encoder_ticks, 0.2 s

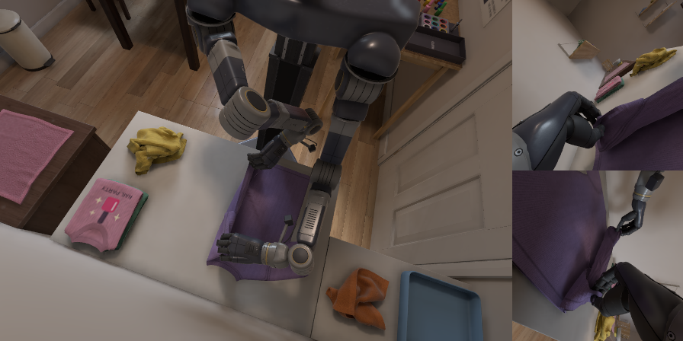R joints -43 90 -127 93 85 -109 119, 246 8 842, 4 -70 -71, 100 5 0, 0, tips 16 42 123, 21 58 125, 4 56 125, -12 52 122, -28 54 109. L joints 13 35 -15 63 78 -82 -80, 551 35 854, 10 -55 -83, -15 82 -56, 3, tips 16 -41 122, 21 -59 125, 4 -58 125, -12 -54 122, -28 -56 109. Torso joints 547. Base. Camera 628 104 1615, -41 -9 -91, -37 93 7
1560,3072,606,3103,3010,812,3396,0,16,42,123,21,58,125,4,56,125,-12,52,122,-28,54,109,2196,2444,1872,2764,2937,1120,1137,3,16,-41,122,21,-59,125,4,-58,125,-12,-54,122,-28,-56,109,547,0,0,2048

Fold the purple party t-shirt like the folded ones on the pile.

1586,3079,607,3147,3003,818,3421,0,16,48,121,20,52,124,4,55,124,-12,53,122,-28,54,109,2172,2465,1862,2753,2931,1122,1148,0,16,-45,121,21,-55,124,4,-56,124,-12,-54,122,-28,-56,109,548,0,0,2048
